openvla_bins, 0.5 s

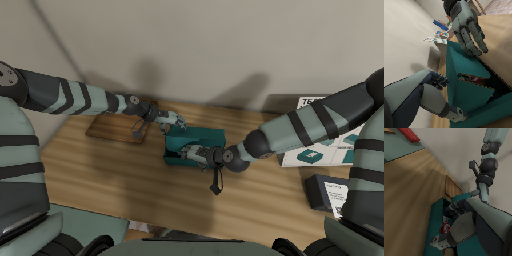R 5 127 565, -12 52 85, -83 -52 20, 66, tips 13 0 105, 18 79 105, 3 79 105, -10 79 102. L -72 11 636, 18 56 81, -97 23 5, 70, tips 12 3 105, 16 -80 105, 3 -79 105, -10 -79 102. Base. Head 1 54. Camera 647, 0 -59 -81

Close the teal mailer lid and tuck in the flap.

126 137 142 135 125 142 210 128 128 128 128 128 128 128 128 128 128 128 128 127 137 131 128 128 128 216 128 127 128 127 129 128 128 128 128 128 128 128 128 128 128 128 128
